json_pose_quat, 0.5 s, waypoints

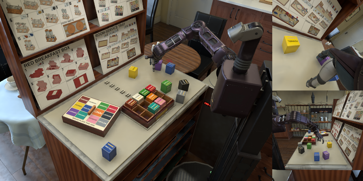R 502 -375 127, -1 1 -100, 38 -92 -1, 68, tips 13 -1 104, 20 80 106, 5 79 105, -8 34 55, -18 33 50. Base. Camera 277 918 994, 19 -74 -64, -96 -28 3
{"arm": {"position": [0.502, -0.375, 0.127], "rotation": [0.004, -0.981, -0.194, 0.003], "gripper": 0.068, "thumb": [0.013, -0.001, 0.104], "index": [0.020, 0.080, 0.106], "middle": [0.005, 0.079, 0.105], "ring": [-0.008, 0.034, 0.055], "little": [-0.018, 0.033, 0.050]}, "base": [0.000, 0.000, 0.000]}

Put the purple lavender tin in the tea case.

{"arm": {"position": [0.489, -0.532, 0.112], "rotation": [0.001, -1.000, 0.004, 0.002], "thumb": [0.013, -0.002, 0.105], "index": [0.020, 0.080, 0.105], "middle": [0.005, 0.080, 0.105], "ring": [-0.008, 0.033, 0.055], "little": [-0.017, 0.033, 0.049]}}
